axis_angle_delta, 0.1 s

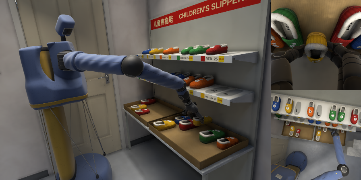R 958 -540 125, 49 1 -87, -4 100 -1, 54, tips 0 -38 176, 15 38 178, -15 39 178. Base. Camera 171 -1548 729, 27 93 -26, 95 -31 -9

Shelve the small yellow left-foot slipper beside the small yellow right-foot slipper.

position: 0.0 0.0 0.8; rotation: 0.14 0.98 -0.10 0.2; gripper: 4.0; thumb: 0.0 1.8 -0.4; index: 0.0 -1.4 -0.3; middle: 0.0 -1.6 -0.3
base: 0.0 0.0 0.0
